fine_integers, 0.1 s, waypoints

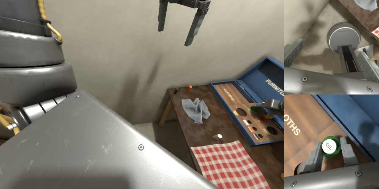R 744 -394 73, 49 12 -87, 24 -97 1, 34. L 440 149 452, 0 0 -100, -34 -94 0, 110. Head 35 55. Camera 109 41 588, 47 33 -82, 57 -82 0
74367,-39367,7326,-29578,-3694,-7941,3408,44010,14931,45216,-30936,5414,-1,11000,6097,9604

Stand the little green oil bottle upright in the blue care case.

74276,-39371,6271,-29512,-3786,-7875,2965,44004,14935,45220,-30945,5375,-4,11000,6105,9567
